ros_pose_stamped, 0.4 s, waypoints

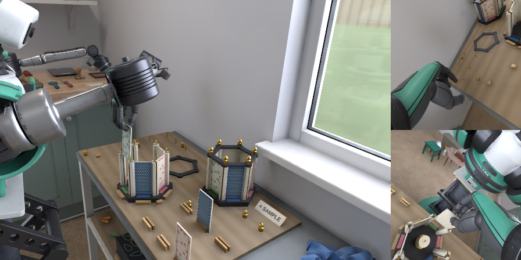R 382 19 265, -1 -6 -100, -96 -29 3, 0, tips 16 41 123, 21 56 123, 4 53 123, -10 40 66, -21 39 59. L 471 423 237, -1 0 -100, -88 48 1, 20, tips 15 -22 124, 15 -72 125, 6 -43 74, -9 -40 66, -22 -39 59. Base. Camera 119 -873 637, 46 80 -38, 87 -48 4
right_pose: {position: {x: 0.3825, y: 0.0187, z: 0.2650}, orientation: {x: 0.803, y: -0.595, z: 0.012, w: 0.027}}
right_gripper: {position: 0.0000}
right_thumb: {thumb_x: 0.0159, thumb_y: 0.0414, thumb_z: 0.1232}
right_index: {index_x: 0.0210, index_y: 0.0562, index_z: 0.1231}
right_middle: {middle_x: 0.0035, middle_y: 0.0533, middle_z: 0.1226}
right_ring: {ring_x: -0.0097, ring_y: 0.0400, ring_z: 0.0659}
right_little: {little_x: -0.0209, little_y: 0.0391, little_z: 0.0592}
left_pose: {position: {x: 0.4711, y: 0.4227, z: 0.2375}, orientation: {x: 0.508, y: -0.861, z: -0.003, w: 0.002}}
left_gripper: {position: 0.0199}
left_thumb: {thumb_x: 0.0153, thumb_y: -0.0225, thumb_z: 0.1245}
left_index: {index_x: 0.0149, index_y: -0.0718, index_z: 0.1253}
left_middle: {middle_x: 0.0061, middle_y: -0.0430, middle_z: 0.0743}
left_ring: {ring_x: -0.0095, ring_y: -0.0403, ring_z: 0.0660}
left_little: {little_x: -0.0216, little_y: -0.0387, little_z: 0.0595}
base: {forward: 0.0000, left: 0.0000, turn_left: 0.000}

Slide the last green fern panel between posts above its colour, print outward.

right_pose: {position: {x: 0.3753, y: 0.0186, z: 0.2086}, orientation: {x: 0.803, y: -0.595, z: 0.035, w: 0.009}}
right_thumb: {thumb_x: 0.0170, thumb_y: 0.0504, thumb_z: 0.1201}
right_index: {index_x: 0.0207, index_y: 0.0512, index_z: 0.1212}
right_middle: {middle_x: 0.0040, middle_y: 0.0487, middle_z: 0.1201}
right_ring: {ring_x: -0.0098, ring_y: 0.0401, ring_z: 0.0665}
right_little: {little_x: -0.0207, little_y: 0.0391, little_z: 0.0592}
left_pose: {position: {x: 0.4710, y: 0.4226, z: 0.2375}, orientation: {x: 0.508, y: -0.861, z: -0.003, w: 0.002}}
left_gripper: {position: 0.0196}
left_thumb: {thumb_x: 0.0154, thumb_y: -0.0231, thumb_z: 0.1245}
left_index: {index_x: 0.0147, index_y: -0.0715, index_z: 0.1253}
left_middle: {middle_x: 0.0061, middle_y: -0.0432, middle_z: 0.0741}
left_ring: {ring_x: -0.0095, ring_y: -0.0405, ring_z: 0.0660}
left_little: {little_x: -0.0214, little_y: -0.0386, little_z: 0.0594}
base: {forward: -0.0001, left: 0.0001, turn_left: 0.000}
